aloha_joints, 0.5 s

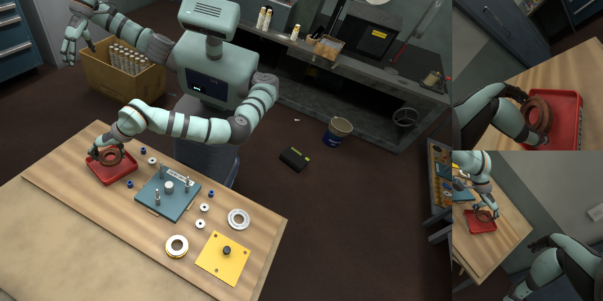R joints 130 106 -64 119 -115 115 -173, 438 -317 264, 0 0 -100, 100 0 0, 81, tips 13 -10 103, 18 89 104, 3 90 105. L joints 110 25 -64 68 106 -76 29, 613 -120 75, -1 0 -100, -53 85 1, 60, tips 13 -3 105, 20 -76 106, 5 -76 105. Torso joints 115. Base. Camera 1004 312 740, -66 -13 -74, -36 92 16
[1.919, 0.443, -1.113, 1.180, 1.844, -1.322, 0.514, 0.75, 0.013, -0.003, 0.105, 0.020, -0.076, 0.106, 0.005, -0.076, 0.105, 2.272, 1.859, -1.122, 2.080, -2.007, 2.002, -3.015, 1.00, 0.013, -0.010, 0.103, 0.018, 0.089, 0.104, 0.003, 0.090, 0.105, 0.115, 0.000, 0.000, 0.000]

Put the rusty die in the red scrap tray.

[1.888, 0.437, -1.119, 1.197, 1.805, -1.288, 0.497, 0.56, 0.014, -0.024, 0.104, 0.019, -0.066, 0.106, 0.005, -0.065, 0.104, 2.272, 1.859, -1.122, 2.080, -2.006, 2.001, -3.015, 1.00, 0.013, -0.010, 0.103, 0.018, 0.089, 0.104, 0.003, 0.090, 0.105, 0.115, 0.000, 0.000, 0.000]
